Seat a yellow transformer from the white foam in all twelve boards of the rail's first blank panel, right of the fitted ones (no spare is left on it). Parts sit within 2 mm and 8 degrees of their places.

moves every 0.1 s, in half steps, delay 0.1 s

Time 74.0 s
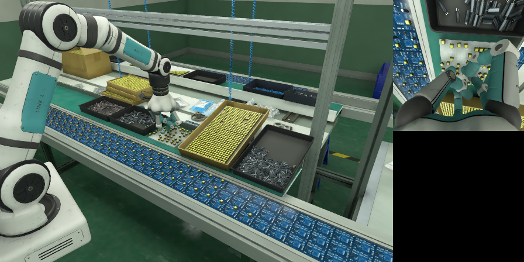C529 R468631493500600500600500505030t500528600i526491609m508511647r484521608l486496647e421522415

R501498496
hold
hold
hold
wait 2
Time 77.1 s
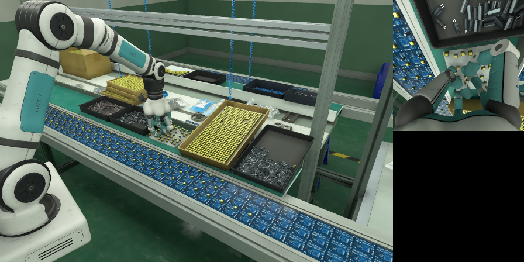C529 R463634492500600499598500483029t500527601i526491609m508511647r484521608l486496647e419521415

hold
hold
Rt500501499
Rt500501500
hold
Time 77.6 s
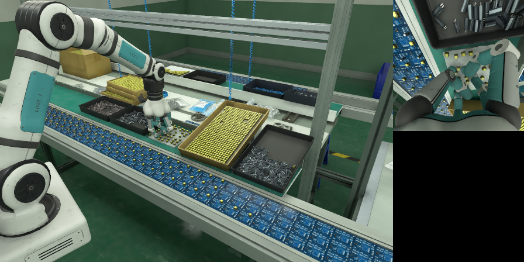C529 R463635492500600499598500483030t500528600i526491609m508511647r484521608l486496647e419521415

Rt500499501
Rm499499500l501500500
Rt500499501
Rt500499500
Rt500500499l501500500
Rm499499500
Rt500501498l501500500
Rt500501499
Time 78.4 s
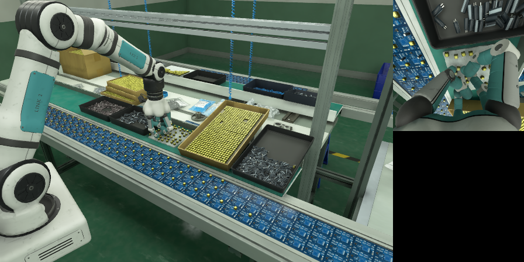C529 R463635492500600499598500483028t500527600i526491609m507510647r484521608l487496647e419521415

Rt500501501m500499500
Rt500500501
Rt500499501l501500500
Rt500499501m499499500
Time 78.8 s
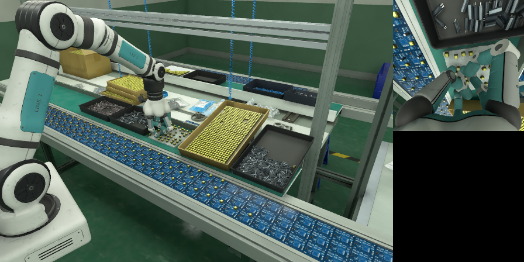C529 R463635492500600499598500483028t500528600i526491609m507509647r484521608l488496647e419521415

hold
Rt500500499l501501500
Rt500500499m500501500l499500500
hold
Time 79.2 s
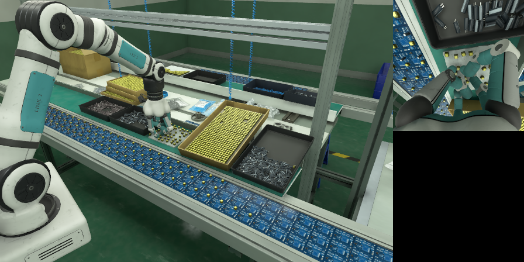C529 R463635492500600499598500483027t500527600i526491609m507509647r484521608l488496647e419521415

Rt500500499
Rm501501500
Rt500501501l501501499
Rt500501500
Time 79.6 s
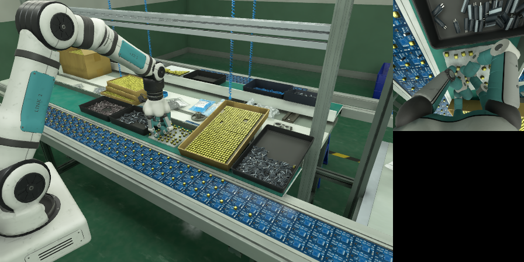C529 R463635492500600499598500483028t500527599i526491609m507510647r484521608l487496647e419521415

Rt500499500
Rt500499501m500500499
Rt500499501
Rt500500499
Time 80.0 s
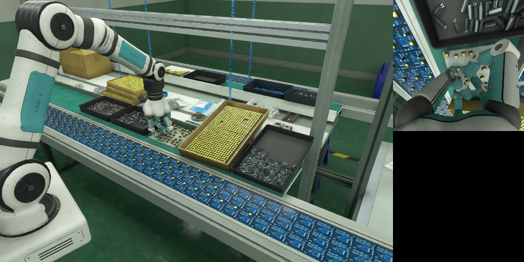C529 R463635492500600499598500483029t500527599i526491609m508510647r484521608l488497647e419521415

Rt500500499
Rt500500499m499499500
hold
Rt500501501
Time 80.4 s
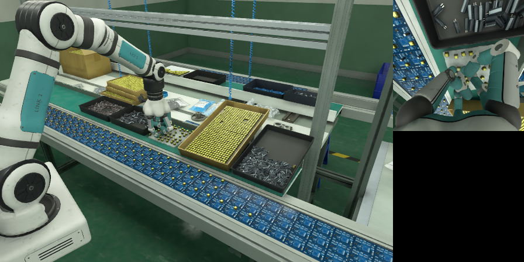C529 R463635492500600499598500483028t500527599i526491609m507510646r484521608l488497647e419521415

hold
hold
hold
R499492498
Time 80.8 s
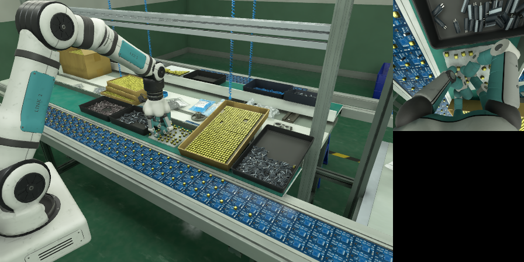C529 R463635492500600499598500483029t500528600i526491609m507510647r484521608l488497647e419521415

R499484498
R499474498
R499470498
R499470498
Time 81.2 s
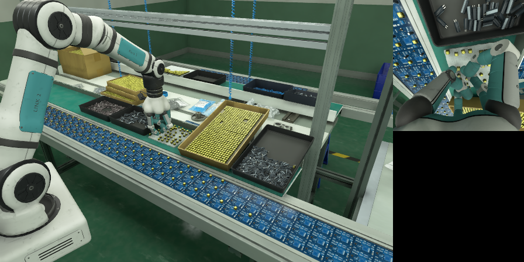C529 R463631492500600499598500483029t500528600i526491609m507510647r484521608l488497647e418520414

R499474498
R499484498
hold
hold
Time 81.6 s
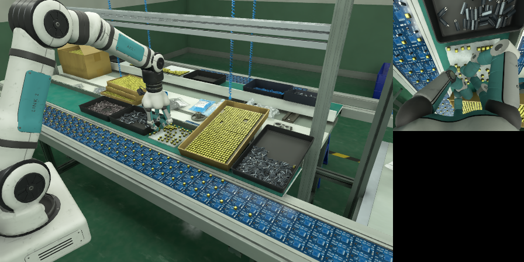C529 R463627492500600499598500483029t500528600i526491609m507510647r484521608l488497647e417519413

hold
hold
R503488489502486499500
R508480475502472499500
R517480448500466500500
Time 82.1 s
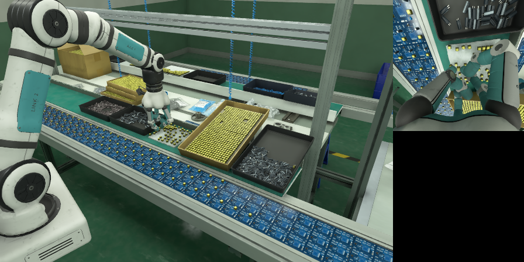C529 R463626491500600500599500489029t500528600i526491609m507510647r484521608l488497647e417519412

R525488423500464500500
R535494404500464500500
R539496397500466500500
R543498396500466500500
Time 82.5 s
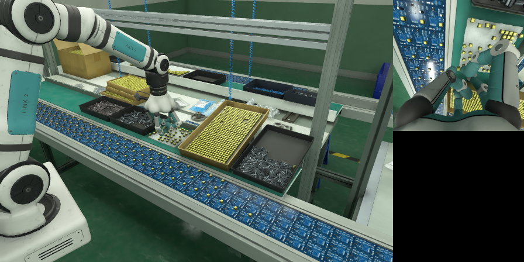C529 R470624474500600500599500516029t500528600i526491609m507510647r484521608l488497647e416515403

R546500399498466501500
R553500401498466499500
R558500404498466499500
R562500407500466500500
